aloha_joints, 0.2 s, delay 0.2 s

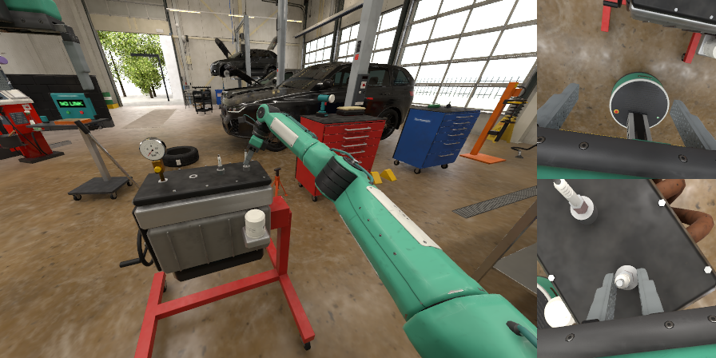R joints 96 14 -64 31 89 -91 -48, 848 -170 44, 18 41 -90, 91 -41 0, 25. L joints 148 16 -135 50 144 -111 21, 614 236 336, 0 0 -100, 0 -100 0, 110. Torso joints 447. Camera 143 -28 336, 84 -28 -47, -32 -95 0
[2.580, 0.284, -2.352, 0.871, 2.514, -1.942, 0.375, 1.00, 1.668, 0.242, -1.115, 0.543, 1.552, -1.588, -0.831, 0.23, 0.447]

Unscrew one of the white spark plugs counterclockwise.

[2.580, 0.286, -2.352, 0.875, 2.514, -1.940, 0.376, 1.00, 1.658, 0.323, -1.187, 0.746, 1.524, -1.504, -0.464, 0.33, 0.447]
